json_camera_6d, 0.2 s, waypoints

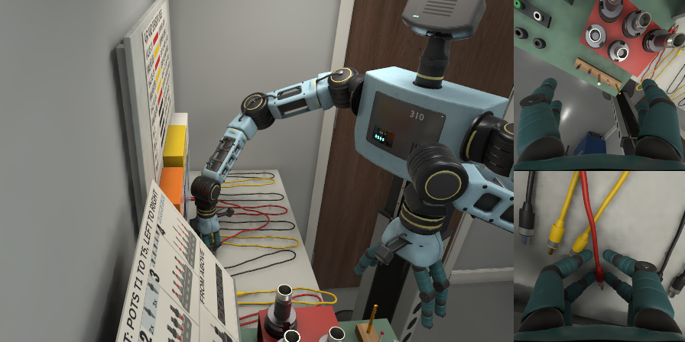R -159 244 1234, -4 87 50, 49 45 -75, 13, tips 19 -17 130, 19 12 130, -19 13 129, -19 -13 129. L 235 194 638, -5 87 50, -60 -43 68, 112, tips 19 66 131, 19 -66 131, -19 -66 131, -19 66 131. Base. Camera 1646, 5 -87 -49
{"right": {"position": [-0.159, 0.244, 1.234], "rotation": [0.870, -0.213, 0.444, 0.490, 0.452, -0.745], "gripper": 0.013, "thumb": [0.019, -0.017, 0.130], "index": [0.019, 0.012, 0.130], "middle": [-0.019, 0.013, 0.129], "ring": [-0.019, -0.013, 0.129]}, "left": {"position": [0.235, 0.194, 0.638], "rotation": [-0.800, 0.261, -0.541, -0.598, -0.425, 0.679], "gripper": 0.112, "thumb": [0.019, 0.066, 0.131], "index": [0.019, -0.066, 0.131], "middle": [-0.019, -0.066, 0.131], "ring": [-0.019, 0.066, 0.131]}, "base": [0.000, 0.000, 0.000]}

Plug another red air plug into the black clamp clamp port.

{"right": {"position": [-0.160, 0.247, 1.236], "rotation": [0.871, -0.219, 0.439, 0.489, 0.453, -0.745], "gripper": 0.029, "thumb": [0.019, -0.022, 0.132], "index": [0.019, 0.022, 0.132], "middle": [-0.019, 0.024, 0.132], "ring": [-0.019, -0.022, 0.131]}, "left": {"position": [0.233, 0.194, 0.638], "rotation": [-0.800, 0.261, -0.540, -0.598, -0.424, 0.680], "gripper": 0.112, "thumb": [0.019, 0.066, 0.131], "index": [0.019, -0.066, 0.131], "middle": [-0.019, -0.066, 0.131], "ring": [-0.019, 0.066, 0.131]}, "base": [0.000, 0.000, 0.000]}
